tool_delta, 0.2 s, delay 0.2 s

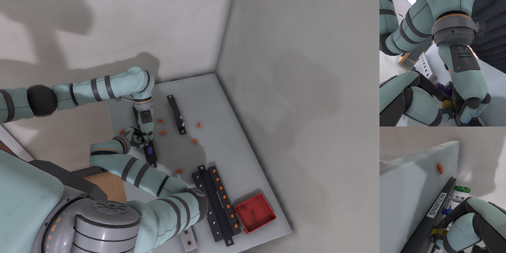R -83 834 450, 73 66 14, -19 -1 98, 0, tips 13 30 103, 14 47 104, 6 37 59. L -80 803 450, 0 100 0, -34 0 94, 3, tips 12 -28 104, 13 -49 105, 6 -37 58. Base. Camera 865, 7 85 53, 100 -9 0

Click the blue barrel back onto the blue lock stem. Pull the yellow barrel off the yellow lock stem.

R506498506501501499500t504530484i506472483m500500497 L500500492500500493497t506467482i507530482m500500497 B500500500
